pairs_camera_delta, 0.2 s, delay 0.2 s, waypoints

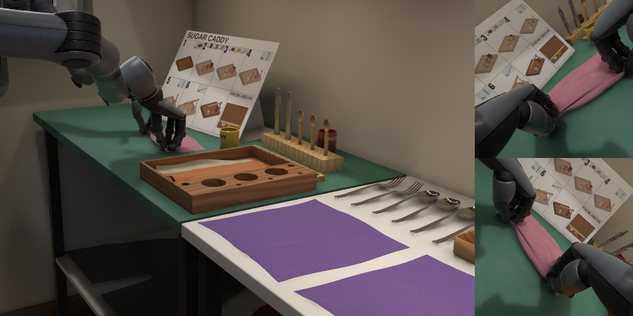R -185 -35 1659, -3 96 27, 72 -17 68, 0, tips 17 40 124, 24 54 126, 6 52 125, -13 48 121. L -260 -81 1810, -1 96 28, -92 10 -38, 0, tips 17 -45 123, 25 -63 124, 6 -58 126, -13 -55 121. Base. Camera 1264, 2 -96 -29

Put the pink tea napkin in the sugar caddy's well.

R: position x=+0 y=+2 z=+1 rotation rx=-0.5 ry=-0.2 rz=+0.5 thumb thumb_x=+5 thumb_y=+39 thumb_z=-22 index index_x=-2 index_y=-27 index_z=-13 middle middle_x=+0 middle_y=-13 middle_z=-7 ring ring_x=+0 ring_y=+0 ring_z=+0 | L: position x=-1 y=+2 z=+1 rotation rx=-0.3 ry=-0.2 rz=+0.3 thumb thumb_x=+5 thumb_y=-35 thumb_z=-22 index index_x=-1 index_y=+18 index_z=-7 middle middle_x=+0 middle_y=+16 middle_z=-7 ring ring_x=+0 ring_y=-1 ring_z=-1 | base forward=+0 left=+0 turn_left=+0.0
